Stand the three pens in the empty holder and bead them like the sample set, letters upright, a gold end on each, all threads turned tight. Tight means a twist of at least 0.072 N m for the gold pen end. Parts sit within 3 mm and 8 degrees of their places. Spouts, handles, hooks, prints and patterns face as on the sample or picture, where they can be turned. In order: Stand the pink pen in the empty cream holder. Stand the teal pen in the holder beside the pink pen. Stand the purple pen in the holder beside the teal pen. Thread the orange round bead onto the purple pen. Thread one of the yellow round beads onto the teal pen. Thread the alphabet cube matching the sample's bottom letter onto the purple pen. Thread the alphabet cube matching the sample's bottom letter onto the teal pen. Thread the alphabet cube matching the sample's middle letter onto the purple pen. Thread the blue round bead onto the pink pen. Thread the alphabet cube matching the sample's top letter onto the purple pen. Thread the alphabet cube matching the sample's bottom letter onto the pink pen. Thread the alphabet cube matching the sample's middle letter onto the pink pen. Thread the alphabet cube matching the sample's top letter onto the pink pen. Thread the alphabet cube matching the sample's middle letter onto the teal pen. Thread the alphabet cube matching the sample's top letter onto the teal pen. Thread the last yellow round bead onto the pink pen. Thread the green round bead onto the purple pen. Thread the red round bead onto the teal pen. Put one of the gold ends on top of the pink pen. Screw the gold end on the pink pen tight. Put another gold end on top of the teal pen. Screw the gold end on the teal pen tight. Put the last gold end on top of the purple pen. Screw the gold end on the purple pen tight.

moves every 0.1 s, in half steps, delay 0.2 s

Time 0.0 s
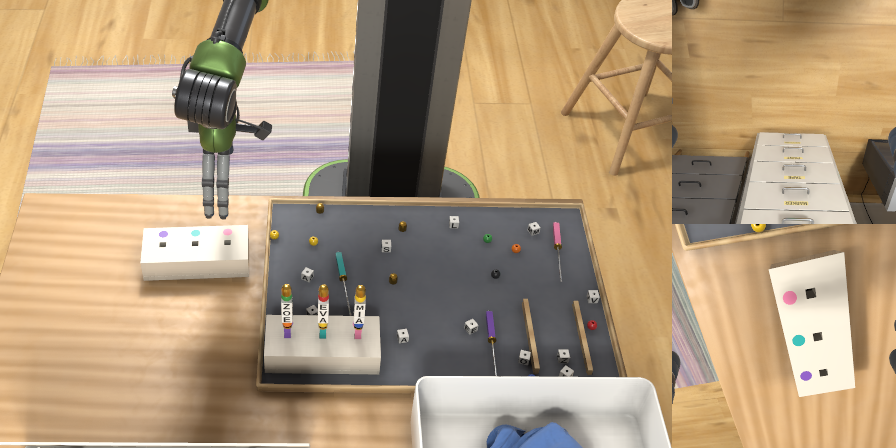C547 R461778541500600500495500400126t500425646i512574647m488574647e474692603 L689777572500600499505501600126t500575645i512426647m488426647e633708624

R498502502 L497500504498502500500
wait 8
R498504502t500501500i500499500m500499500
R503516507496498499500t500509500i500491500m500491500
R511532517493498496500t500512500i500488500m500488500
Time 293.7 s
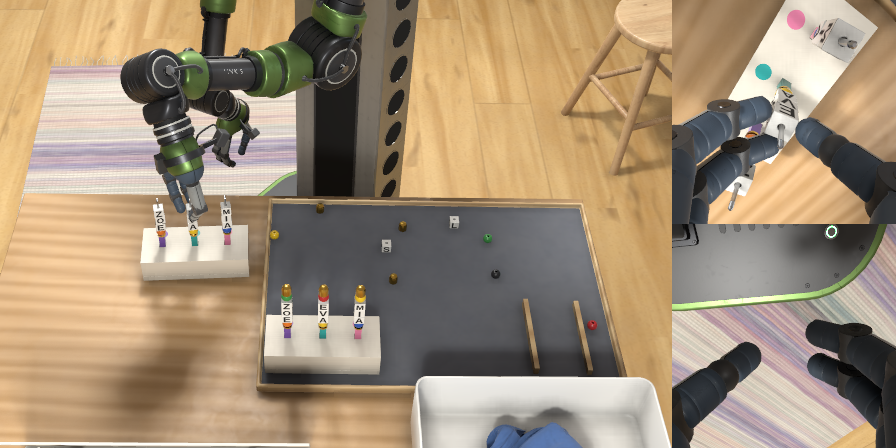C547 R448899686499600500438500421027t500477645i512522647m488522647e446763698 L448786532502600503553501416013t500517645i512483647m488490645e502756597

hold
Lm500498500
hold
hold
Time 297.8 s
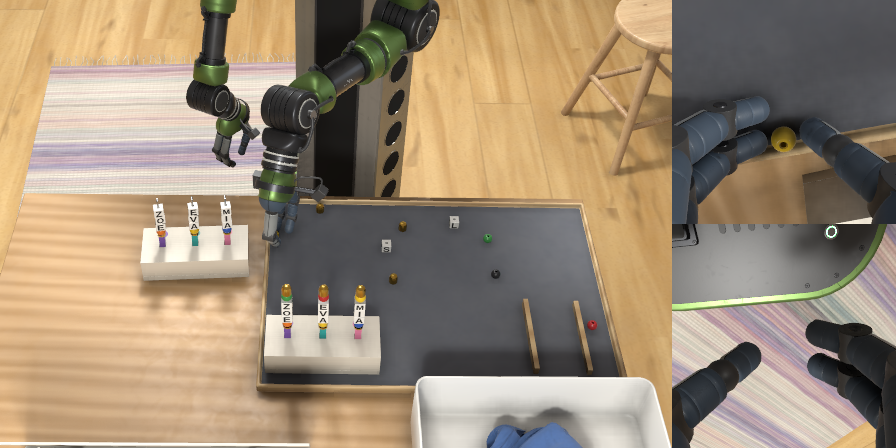C547 R448899686499600500438500421027t500477645i512522647m488522647e446763698 L483814545501600500471500404019t500519646i512482646m488483646e538762632

Lt500494500i500505500
Lt500494500i500505500m500505500
Lt500499500i500505500m500501500
Li500505500
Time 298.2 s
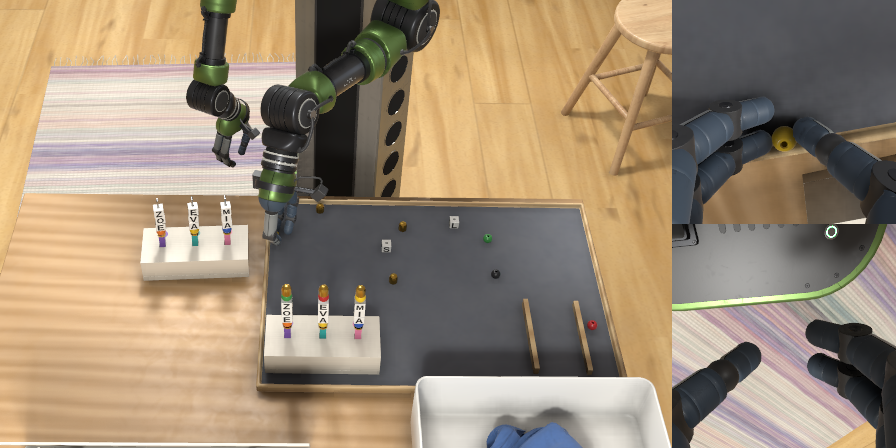C547 R448899686499600500438500421027t500477645i512522647m488522647e446763698 L483814545500600500471500404011t500514646i512486646m488486647e538762632

Li500505500m500500499
Li500505500
Lt500498499i500500499m500501499
Lt500495498i500501499m500504499
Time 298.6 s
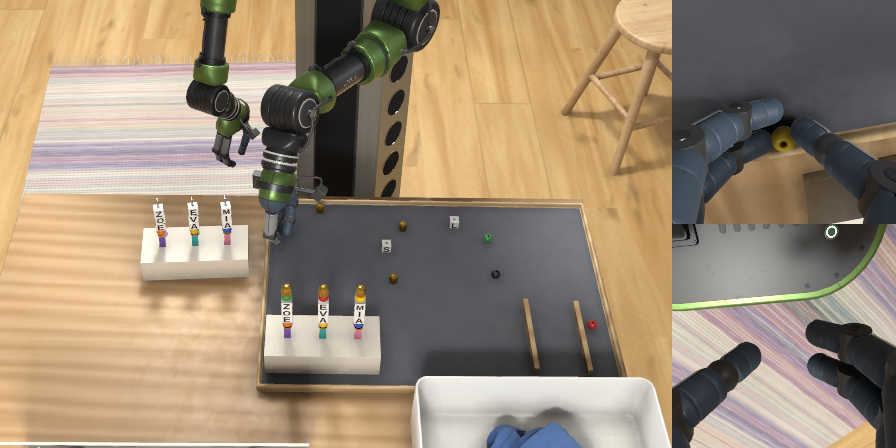C547 R448899686499600500438500421027t500477645i512522647m488522647e446763698 L483814545500600500471500404007t500513646i512491647m488486647e539762632

Lt500493498i500502499m500506499
Lt500494498i500502499
L502502500t500496498m500506498
L509502498t500499499i500499500m500505498
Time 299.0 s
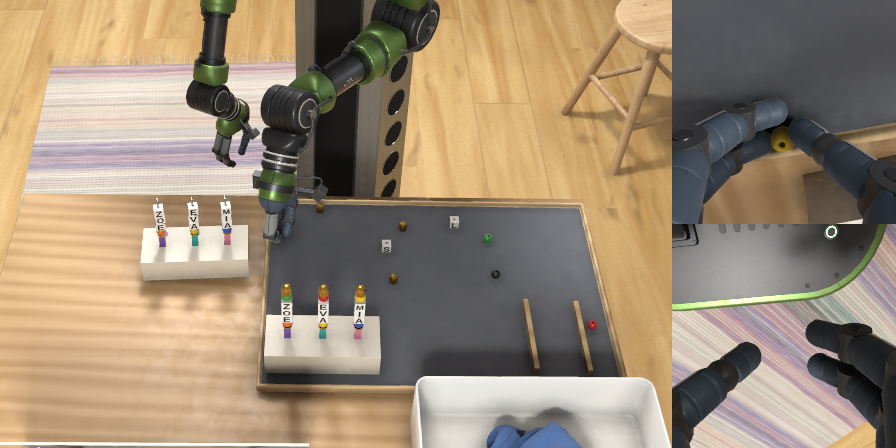C547 R448899686499600500438500421027t500477645i512522647m488522647e446763698 L483814545501600500471500404004t500511645i512494646m488486647e539762632

L518502493t500499500
L522500492
L520500492m500503499
L513502495t500499499i500501500m500501500
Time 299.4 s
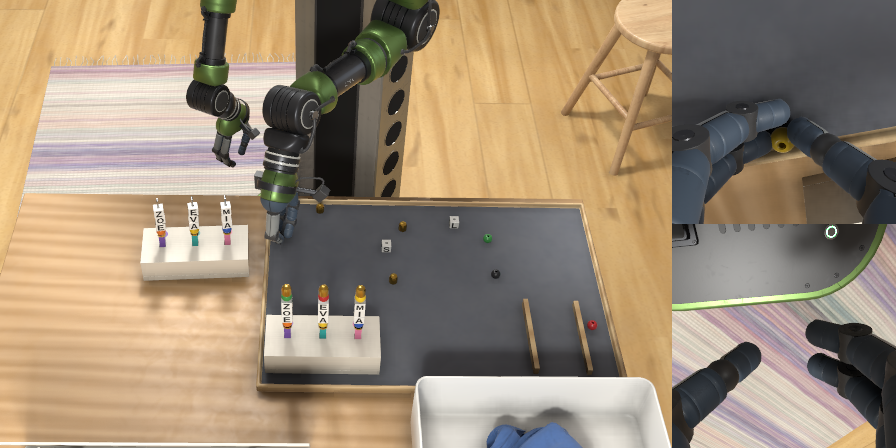C547 R448899686499600500438500421027t500477645i512522647m488522647e446763698 L484814545500600500471500404003t500511645i512494645m488486647e538762632

Lt500501499i500499500m500499500
Lt500502499i500498500m500497500
Lt500504500i500496500m500496500
Lt500505500i500495500m500495500
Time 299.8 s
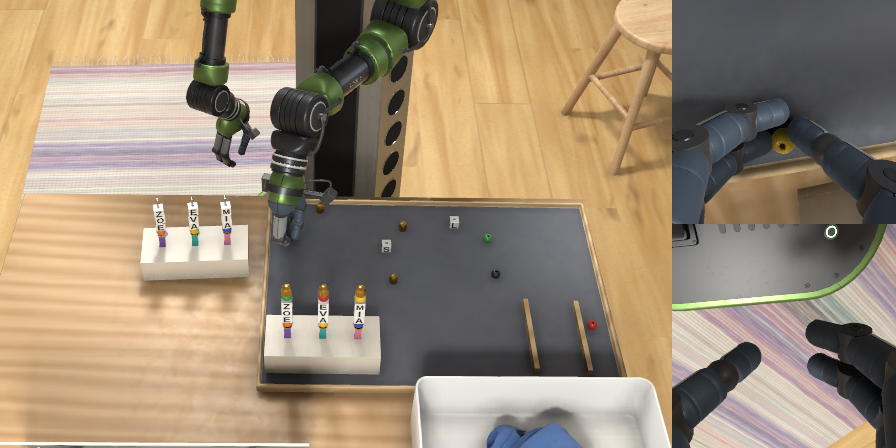C547 R448899686499600500438500421027t500477645i512522647m488522647e446763698 L487814543500600500471500404004t500511645i512494645m488486647e538762633

Lt500505501i500492501m500497500
Li500492501m500499500
hold
Lt500501500
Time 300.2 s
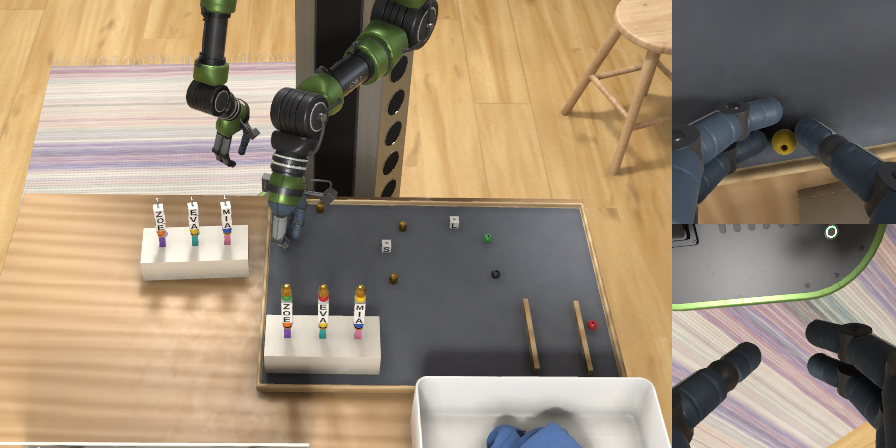C547 R448899686499600500438500421027t500477645i512522647m488522647e446763698 L487814543500600500471500404014t500516645i512489645m488482647e538762633

Lt500501500
hold
Li500499500
hold
L500502502
L496502501
L489502502
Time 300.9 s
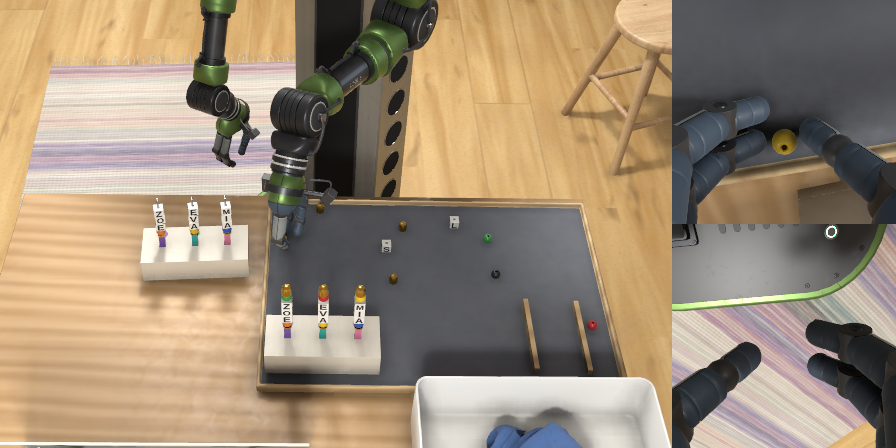C547 R448899686499600500438500421027t500477645i512522647m488522647e446763698 L487814543500600500471500404019t500518646i512483646m488482647e538762633

L485502501
L485504501
L490502500500500502500
hold
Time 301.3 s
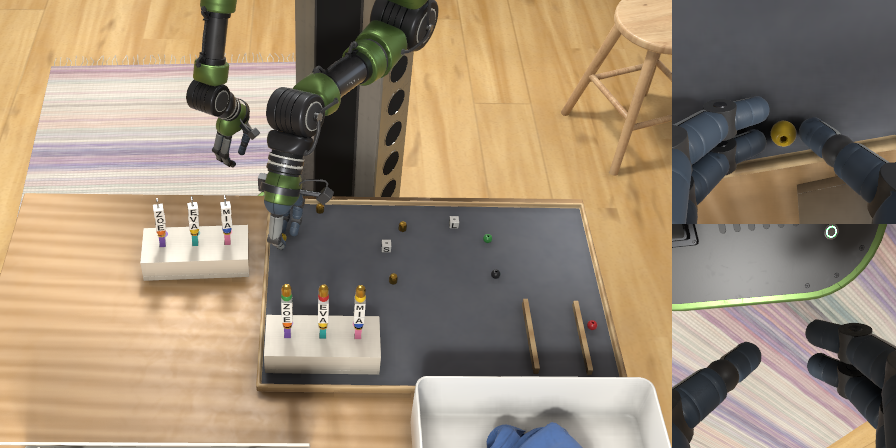C547 R448899686499600500438500421027t500477645i512522647m488522647e446763698 L485814544501600500471500404019t500518646i512482646m488482647e538762632

hold
Lt500496500i500504500m500505500
Lt500495500
Lt500495500i500504500m500505500
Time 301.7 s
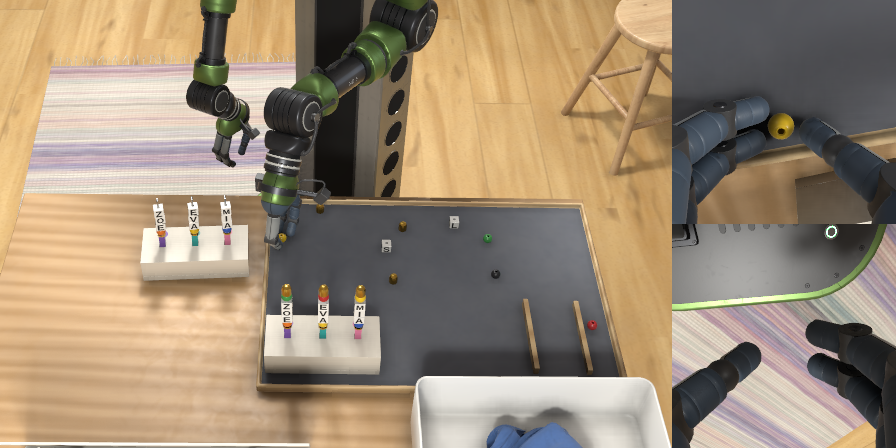C547 R448899686499600500438500421027t500477645i512522647m488522647e446763698 L484814543500600500471500404019t500518645i512482646m488482647e538762632

Lt500495500i500504500m500506500
Lt500495500i500504500m500505500
Lt500495500i500504500m500506500
Lt500500499i500502500m500501500
